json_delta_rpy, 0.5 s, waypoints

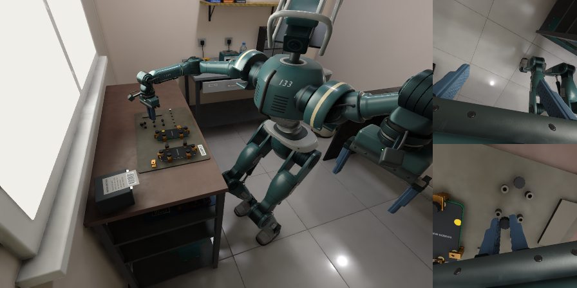R 492 -444 62, 0 0 -100, 25 -97 0, 16. L 304 464 318, 0 0 -100, 0 -100 0, 110. Base. Camera 736 529 649, -44 -64 -62, -84 54 4

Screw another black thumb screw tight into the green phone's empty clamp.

{"right": {"position": {"x": -31.1, "y": 35.7, "z": 0.5}, "rotation": {"roll": 0.0, "pitch": 0.3, "yaw": 59.4}, "grip": 0.08}, "base": {"forward": -0.1, "left": -0.2, "turn_left": 0.0}}
